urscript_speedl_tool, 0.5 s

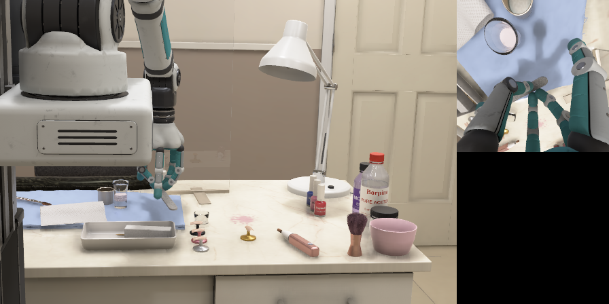R -145 438 1636, 0 100 -1, 95 0 33, 8, tips 0 -13 145, 90 -29 145, 7 10 145, -6 9 145, -98 -32 141. Camera 504, 1 21 98, 100 -3 0

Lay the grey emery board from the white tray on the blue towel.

speedl(in_tool([0.035, 0.030, 0.064, 0.00, 0.01, 0.23]), a=5)
rq_move(255)
set_thumb([0.000, 0.000, 0.000])
set_index([0.000, 0.000, 0.000])
set_middle([0.000, 0.000, 0.000])
set_ring([0.000, 0.000, 0.000])
set_little([0.000, 0.000, 0.000])
